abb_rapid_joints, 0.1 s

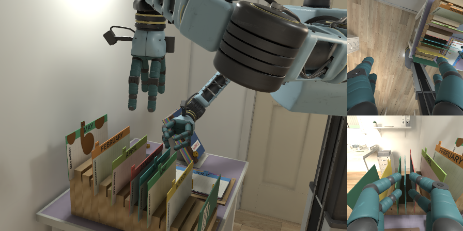R joints 32 64 -81 99 -1 38 131, 388 -116 214, 25 95 -21, 97 -25 0, 13, tips 19 -14 131, 19 15 131, -19 14 131, -19 -14 131. L joints 98 58 -80 115 -79 103 -31, 415 217 461, 0 0 -100, 0 -100 0, 112, tips 19 66 131, 19 -66 131, -19 -66 131, -19 66 131. Torso joints 870. Base. Camera 301 895 663, 8 -94 -33, -99 -11 6
T_ROB_R: MoveAbsJ [32.2,64.2,-81.0,98.6,-0.7,37.5,131.4], vmax, fine, tool0;
T_ROB_R: g_MoveTo 12.9;
T_ROB_R: Set_thumb [18.5,-14.3,130.9];
T_ROB_R: Set_index [18.6,14.8,131.1];
T_ROB_R: Set_middle [-18.6,14.4,131.1];
T_ROB_R: Set_ring [-18.6,-14.4,130.8];
T_ROB_L: MoveAbsJ [98.2,58.3,-80.0,115.2,-78.7,103.4,-31.4], vmax, fine, tool0;
T_ROB_L: g_MoveTo 111.7;
T_ROB_L: Set_thumb [18.6,66.1,131.0];
T_ROB_L: Set_index [18.6,-66.1,131.0];
T_ROB_L: Set_middle [-18.6,-66.1,131.0];
T_ROB_L: Set_ring [-18.6,66.1,131.0];
Set_torso [869.9];
Set_base [0.0,0.0,0.0];

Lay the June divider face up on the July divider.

T_ROB_R: MoveAbsJ [31.1,60.3,-81.2,94.4,-0.8,37.6,129.9], vmax, fine, tool0;
T_ROB_R: g_MoveTo 13.1;
T_ROB_R: Set_index [18.6,14.5,131.0];
T_ROB_R: Set_middle [-18.6,14.9,130.4];
T_ROB_R: Set_ring [-18.6,-14.5,130.7];
Set_base [-0.1,0.0,0.0];
